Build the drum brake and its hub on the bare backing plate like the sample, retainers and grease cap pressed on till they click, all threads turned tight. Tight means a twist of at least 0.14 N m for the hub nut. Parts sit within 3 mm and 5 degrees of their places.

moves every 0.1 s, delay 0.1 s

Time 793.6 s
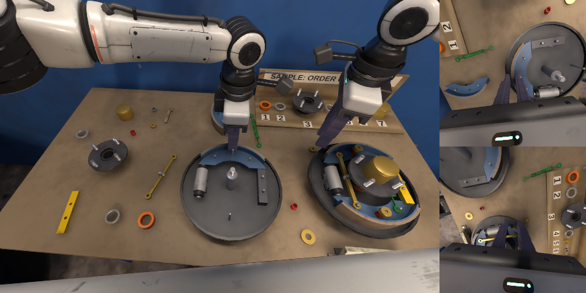C554 R562592328500600500540500592024e621518282 L508602334500600500491500400015e439521307 E496554

L495489519503516500500
L494497520503517501500
L494502519503518501500
L494504519503518501500
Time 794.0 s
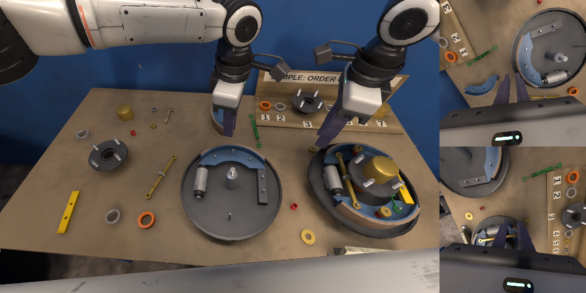C553 R562592328500600500540500592024e621518282 L506597341500600503468503405015e438519307 E496554

L494504519503517501500
L494504519504517501500
L494504519504517501500e499501500
L493504519503517502500e502500500
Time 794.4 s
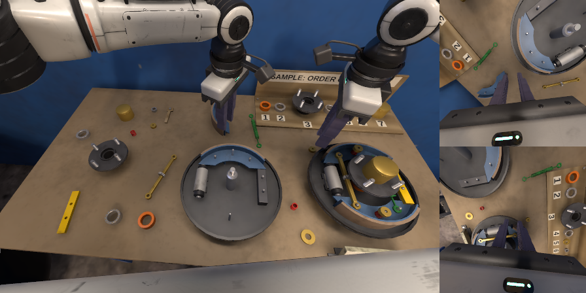C553 R562592328500600500540500592024e621518282 L503599351500600509441507420026e438522307 E496554

L494503519503517502500
L494504519503517502500
L494504519503517502500
L494504519503517503500
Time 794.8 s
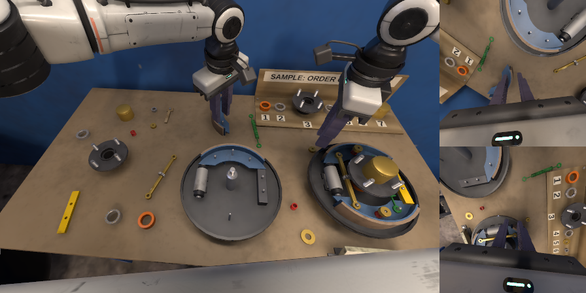C553 R562592328500600500540500592024e621518282 L500601359500599513422508438026e439524308 E496554

L494503519504517503500
L494503519504517502500
L493504519503517503500
L494504519503517503500
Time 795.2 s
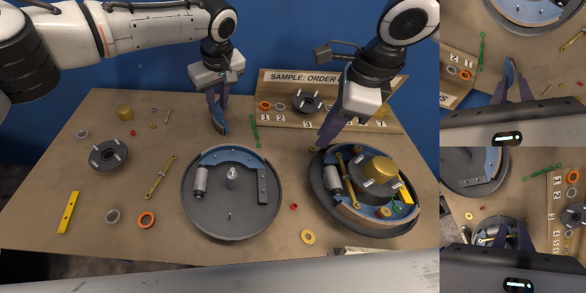C553 R562592328500600500540500592024e621518282 L497602368500598518408507461026e440527308 E496554

L495504519503517503500
L494503519503517504500
L494504517503516504500
L495505515503514503500
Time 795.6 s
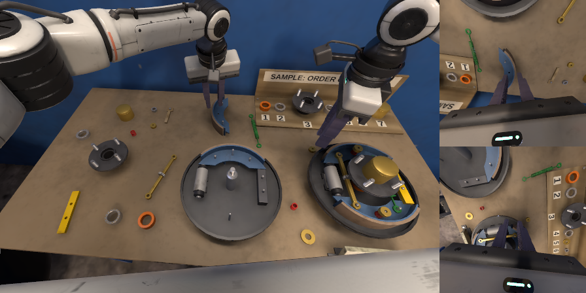C553 R562592328500600500540500592024e621518282 L495604376500598522401503487026e443530308 E496554

L496507512503511502500
L498509508502507502500
L499507504
L500502501
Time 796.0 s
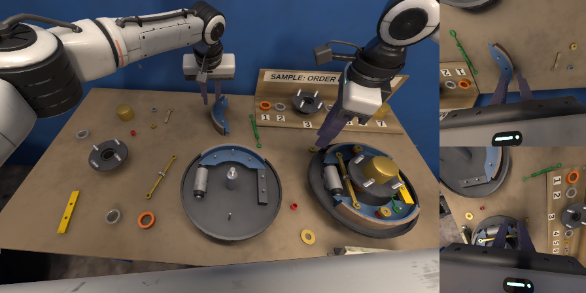C553 R562592328500600500540500592024e621518282 L493607381500597524400500501026e445532308 E496554

hold
hold
L500507500e500501500
L500515500e502504500
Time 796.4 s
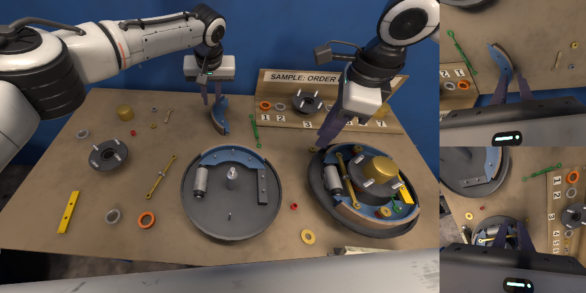C553 R562592328500600500540500592024e621518282 L493608381500597525400500501026e444532308 E496554

L500520499
L500521500500501500500
L500518500
L500513500
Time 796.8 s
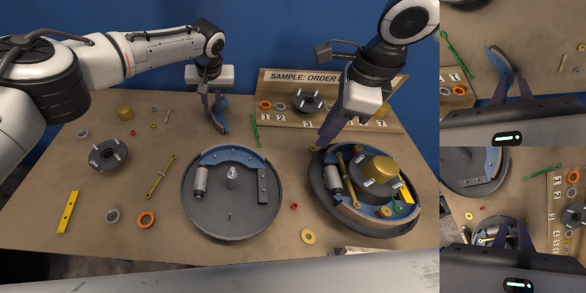C553 R562592328500600500540500592024e621518282 L493616381500597525400500502026e446536308 E496554

L500507499
L500502500
hold
L500500500500500500474
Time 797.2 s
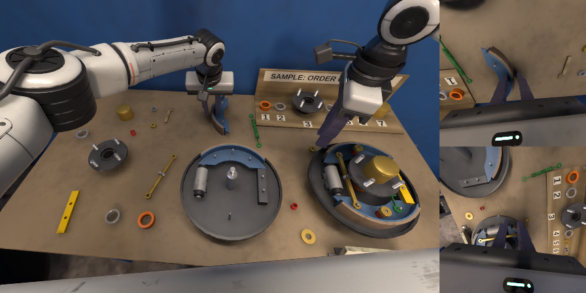C553 R562592328500600500540500592024e621518282 L493619381500597525400500502026e446537308 E496554

hold
hold
hold
hold
hold
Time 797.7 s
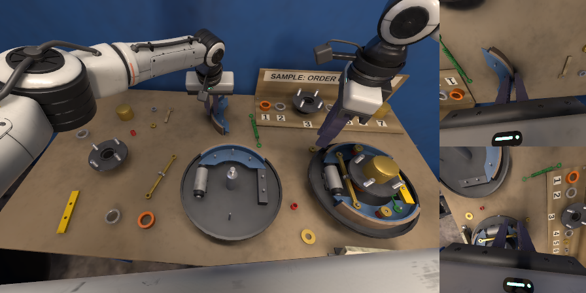C553 R562592328500600500540500592024e621518282 L493619381500597525400500502011e446537308 E496554

hold
hold
L500489498500499500500
L501477494499497499500
L502469483499492499500
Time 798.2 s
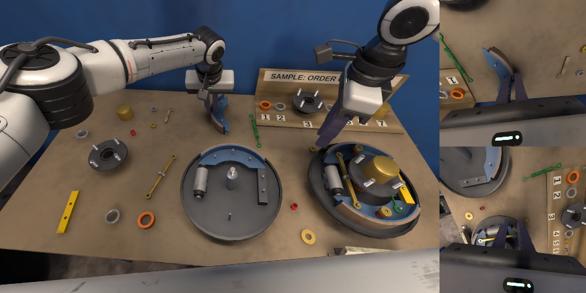C554 R562592328500600500540500592024e621518282 L493616380500597525400500500011e445536308 E496554

L503468471498488499500e482471500
L505469464498485499500
L505472460497483499500
L504475459497482499500
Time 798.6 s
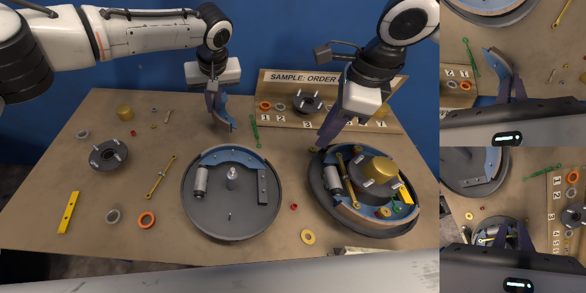C553 R562592328500600500540500592024e621518282 L495601365496598522402501478011e437523308 E496554

L504476459497482499500
L505478459498482499500e496479496
L505479459498482500500e498479495
L505481459498482500500e500483496
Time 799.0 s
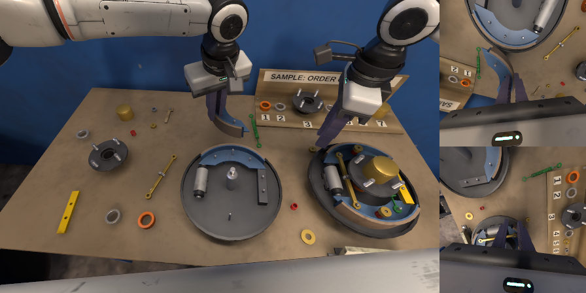C553 R562592328500600500540500592024e621518282 L496591347492598518412501452011e434514306 E496554

L506483459498482500500e501484496
L505484459499483500500e502483495
L505484459499483500500
L505484459499482501500
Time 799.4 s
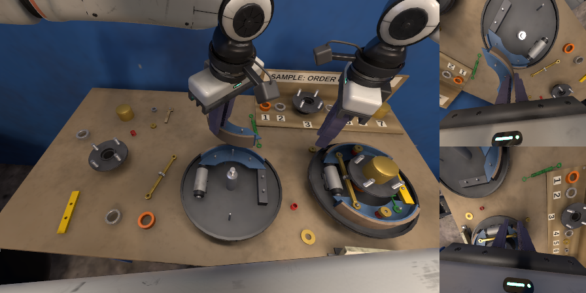C553 R562592328500600500540500592024e621518282 L498585331488598514426501433011e434508304 E496554

L505485459499482501500
L505489460499483501500e508486495
L505495460499483501500e510487495
L505503459500482501500e513492497
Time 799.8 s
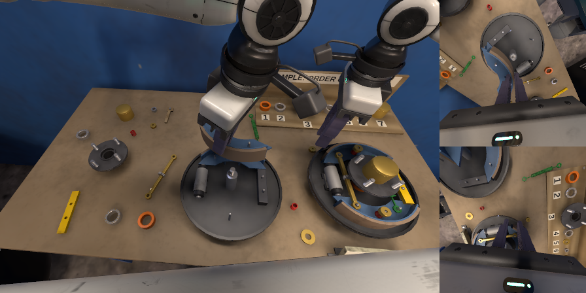C553 R562592328500600500540500592024e621518282 L500580311483598509449499414011e438501301 E496554

L505511459501482502500e515496498
L505517460501483502500e518499499
L505521461500483502500e519501499
L504524463500483501500e520503499
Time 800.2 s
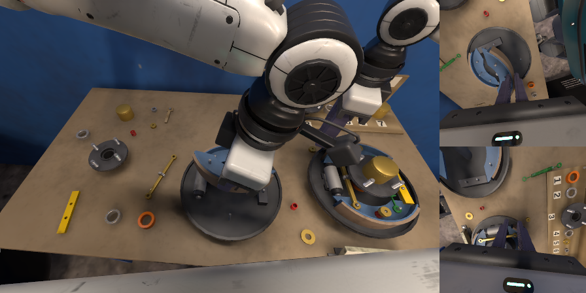C553 R562592328500600500540500592024e621518282 L502586295478597506471499404011e443500301 E496554

L503525467501485501500
L503522477501490501500
L502517487500495501500
L501509495500498500500
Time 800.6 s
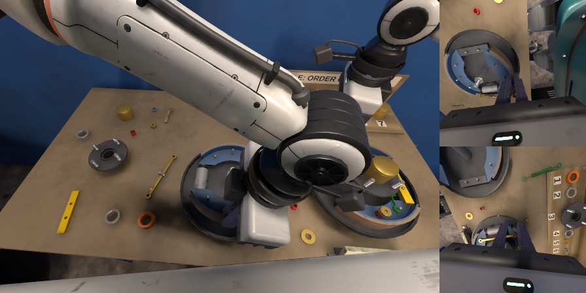C553 R562592328500600500540500592024e621518282 L503596283475597502490500401011e452502301 E496554

L500502499500499500500
hold
hold
L501501501
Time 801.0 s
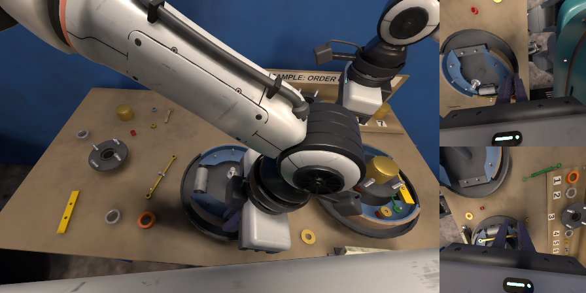C553 R562592328500600500540500592024e621518282 L503598282475597502491500400011e453503301 E496554

L501504501
L500506500501499500500
L500507500
L500509500500500500500
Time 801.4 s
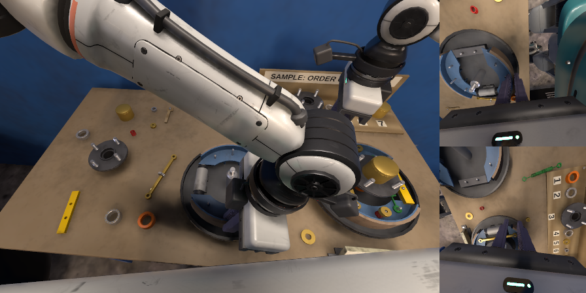C553 R562592328500600500540500592024e621518282 L503600282475597502492500400011e454505301 E496554

L500511499
L500511499
L500510500
L500506500500501500500
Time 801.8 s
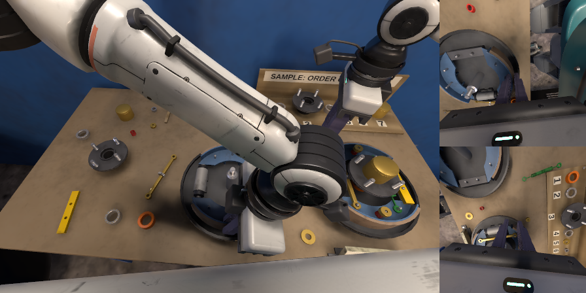C553 R562592328500600500540500592024e621518282 L503605282475597502492500400011e455507302 E496554

L500503501
hold
hold
L500501501500500500510
L500501501500500500505
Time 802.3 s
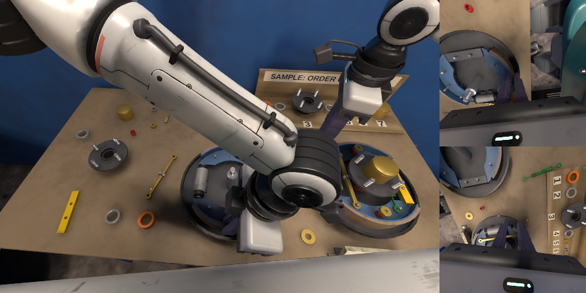C553 R562592328500600500540500592024e621518282 L503606282475597502491500400011e456508302 E496554

hold
hold
hold
hold
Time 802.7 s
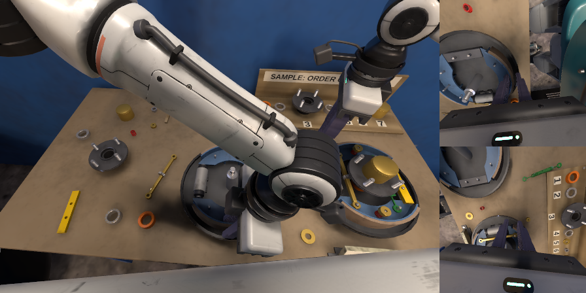C553 R562592328500600500540500592024e621518282 L503606282475597501491499400020e456508302 E496554

L500500501
hold
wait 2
L500489501
L497477502501499500500e492484496
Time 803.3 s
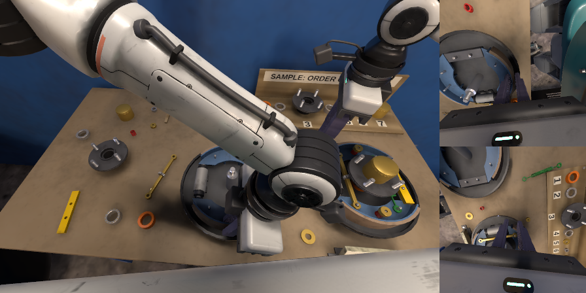C553 R562592328500600500540500592024e621518282 L503606282475597502491499400015e456508302 E496554

L487473506502494499500
L476476511503489498517
L468487513503485497500
R498500500 L465499514504483498500
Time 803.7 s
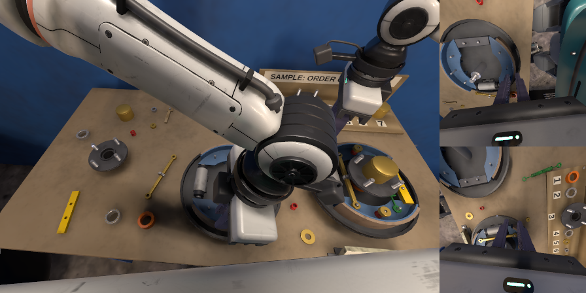C553 R562592328500600500540500592024e621518282 L496596285478597502503503400016e441500301 E496554

R488501499 L464504514503483498500
R476502498 L464504514503483498500e459496494
R464503498 L463505513503483498500e461495491
R456503497 L464506511503483498500
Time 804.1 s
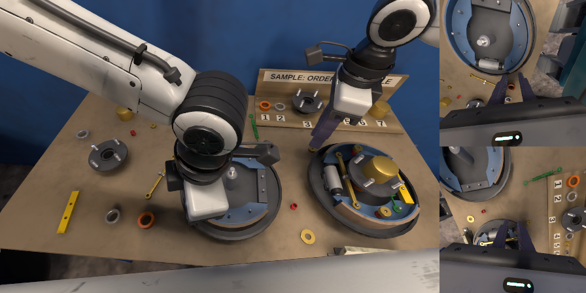C553 R554593328500600500540500592024e615517288 L480597292481598501529507405032e423499299 E496554

R451503496e467490528 L465507510503483497500
R450503496 L464507509503483498500
R449503497 L464507508503483498500
R449504496 L465507508503484498500
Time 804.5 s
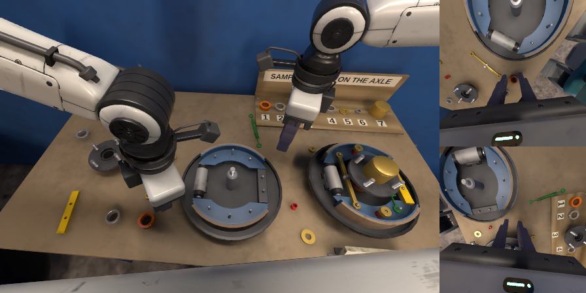C553 R533594327501600500540500592024e599513301 L464600296485599501554509416032e405500293 E496554

R449504496 L465507507502484498500e464504479
R449504496 L464507505502483498500e465505476
R449504497 L464507504502483498500e463512474
R449504497 L465507503502483498500e460522472
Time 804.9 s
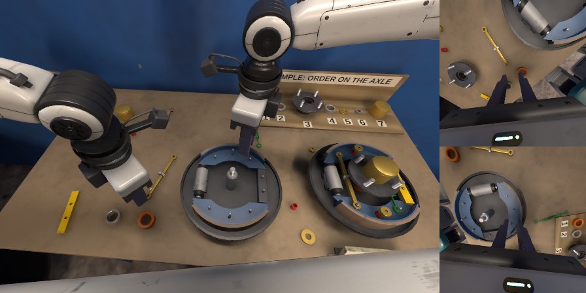C553 R510596325501600500540500592024e579514310 L448603299489599501574509433032e387504282 E496554

R449504496 L465507501501483498500e460531469
R449504496 L465507500501483498500e465529466
R450508496 L465508499501483498500e470527463
R451513497 L465507499501483498500e474525461
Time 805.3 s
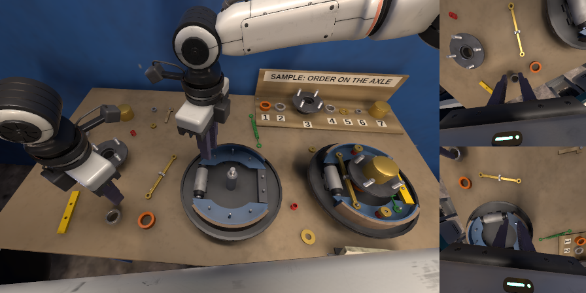C553 R490598324501600500540500592024e562515313 L434606300492600500588507452032e375514271 E496554

R453519497 L465507498501483498500e479521460
R456524497 L465507497501483498500e483522460
R460525498 L465507496501482498500
R465524498 L465507495500483499500
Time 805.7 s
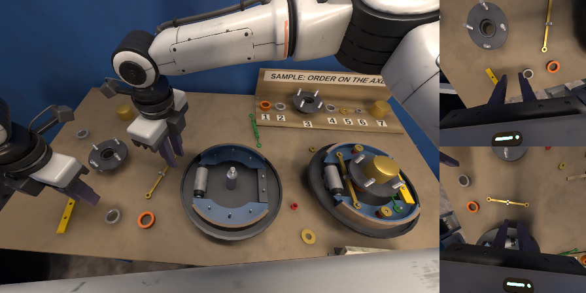C553 R469606323501600499540500592024e541522313 L419610299497600500597503477032e364525253 E496554

R476521499 L468507496500484499500
R487517500 L472507496500486498500
R495510501 L480509497500490499500
L488510499500494500500
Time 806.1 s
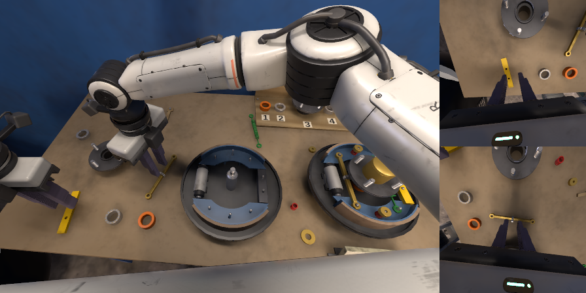C553 R457615322501600500540500592024e529530309 L404613297500600500600500502032e361531238 E496554

R501500501 L494507500500497500500
hold
hold
hold
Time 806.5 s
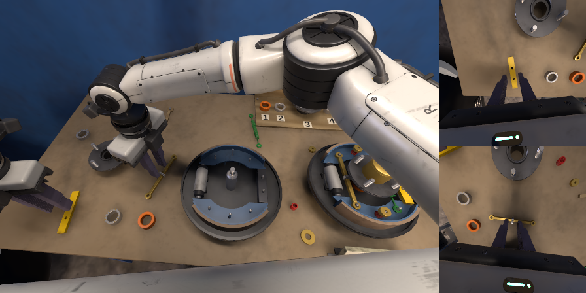C553 R457616322500600500540500592024e529530310 L401616297500600500600500508032e361532235 E496554

R500508500e499500499
R500515500
R500516499
R500513499
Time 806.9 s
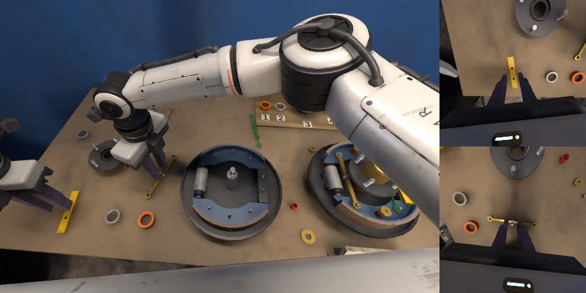C553 R457621322500600500540500592024e528532309 L401616297500600500600500508032e361532235 E496554

R500507500
hold
hold
R500500500500500500475
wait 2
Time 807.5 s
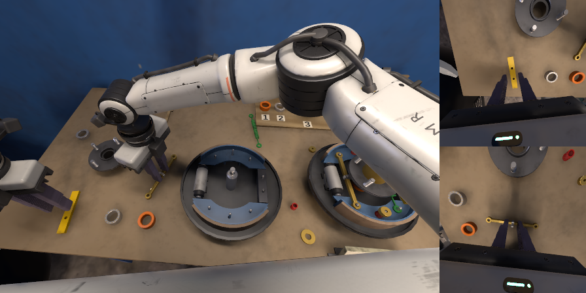C553 R457623322500600500540500592024e528533309 L401616297500600500600500508032e361532235 E496554

hold
hold
hold
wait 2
R502488499500499500500
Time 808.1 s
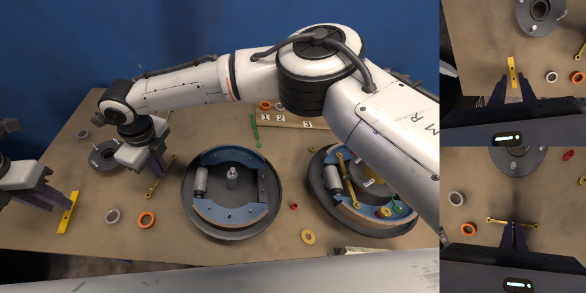C553 R457623322500600500540500592005e528533309 L401616297500600500600500508032e361532235 E496554

R506475498500498500500
R517467495500496500500
R528464491500494500500e531473509
R535464488500492500500e536469507
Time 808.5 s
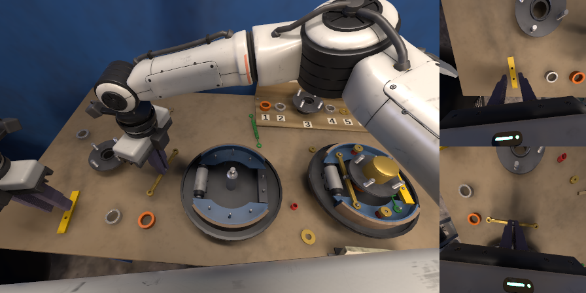C553 R464609320499600501534499594005e537524312 L401616297500600500600500508032e361532235 E496554

R539466486499490499500
R543471486499490499500
R544478485499490499500
R544488485499489499500
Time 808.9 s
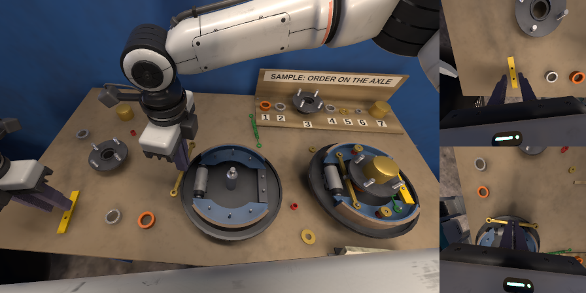C553 R480597314499600501522499598005e551515313 L401616297500600500600500508032e361532235 E496554

R541498486499490499500e537494498
R527508491499494499500
R512514496499497499500
R503511499
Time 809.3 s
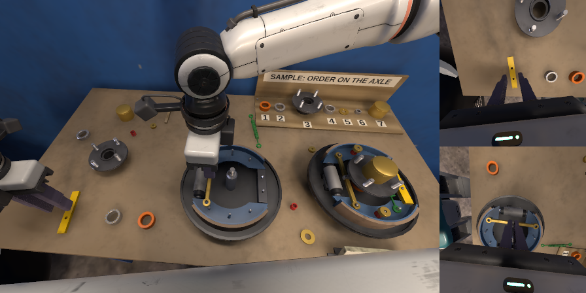C553 R494599309500600500509500600005e567514313 L401616297500600500600500508032e361532236 E496554

hold
hold
R501500500
R500501500
R500502500
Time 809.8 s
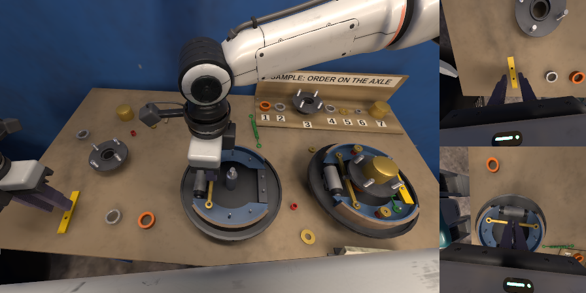C553 R495600309500600500509500600005e567514313 L401616297500600500600500508032e361532236 E496554

R501504500
R501507500
R501508500
R500508500
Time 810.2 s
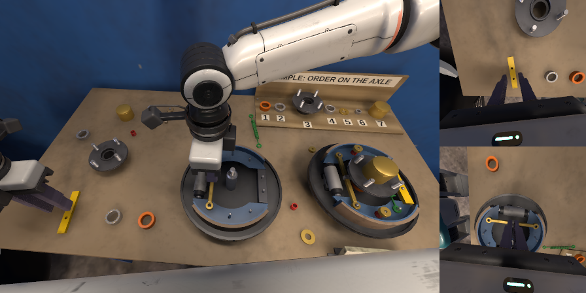C553 R495602309500600500509500600005e567516313 L401616297500600500600500508032e361532236 E496554

R500507500
R500504500
hold
hold
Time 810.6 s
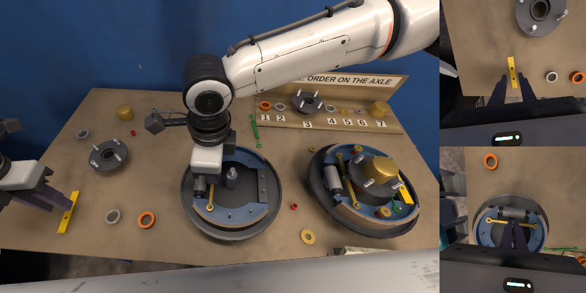C553 R495605309500600500509500600005e567517313 L401616297500600500600500508032e361532236 E496554

R500501500500500500511
hold
hold
hold
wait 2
